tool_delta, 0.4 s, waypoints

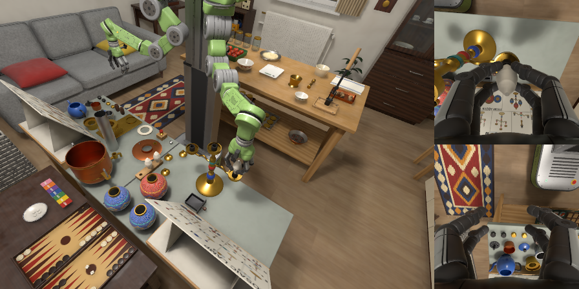R -591 701 1316, 0 100 0, 87 0 -50, 65, tips 18 -40 146, 18 40 146, -18 40 146, -18 -40 146. L 142 638 492, 1 100 1, 84 0 -55, 11, tips 19 14 145, 18 -14 146, -18 -13 146, -18 14 145. Base. Camera 883, 7 72 69, 100 -10 0

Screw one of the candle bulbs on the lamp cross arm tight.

R500500500500500500501t500500500i500500500m500500500r500500500 L500500499498500608489t499493497i500511496m500511496r500490496 B500500500
